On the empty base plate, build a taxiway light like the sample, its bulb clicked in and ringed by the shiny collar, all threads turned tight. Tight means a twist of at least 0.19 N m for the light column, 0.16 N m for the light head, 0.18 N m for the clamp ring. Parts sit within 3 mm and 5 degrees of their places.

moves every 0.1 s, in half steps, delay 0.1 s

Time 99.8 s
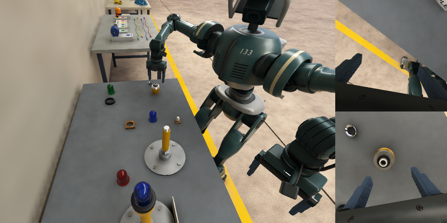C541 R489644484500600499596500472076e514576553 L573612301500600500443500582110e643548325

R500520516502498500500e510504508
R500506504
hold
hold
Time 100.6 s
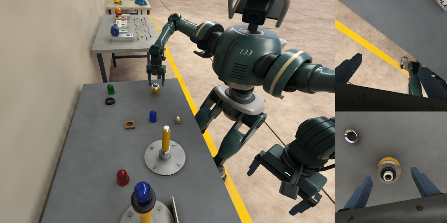C541 R488654488500600500596500474076e516576554 L573612301500600500443500582110e643548325

R496560500
R498538500
R500518500
hold
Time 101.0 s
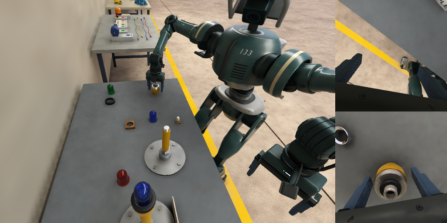C541 R487665488500600500596500473076e512578551 L573612301500600500443500582110e643548325

hold
R500498502500500500471
hold
R500500500
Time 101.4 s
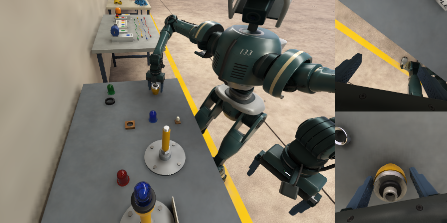C541 R487665488500600500596500473066e511578551 L573612301500600500443500582110e643548325

hold
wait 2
R500500500500500500492
R500490500
R500482500
